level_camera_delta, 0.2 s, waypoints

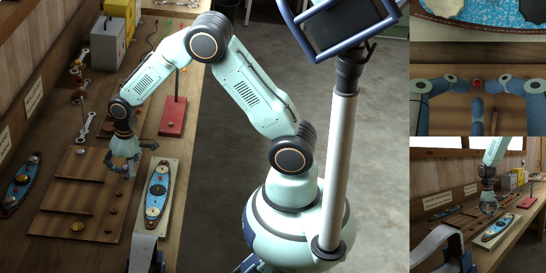R -162 1067 1255, 1 100 0, -56 0 -83, 24, tips 0 -20 133, 17 10 132, -17 10 133. Base. Camera 1090, 5 59 81, 100 -8 0

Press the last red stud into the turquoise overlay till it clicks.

R500516500500500500492t500505500i496497500m504498500 B500500500
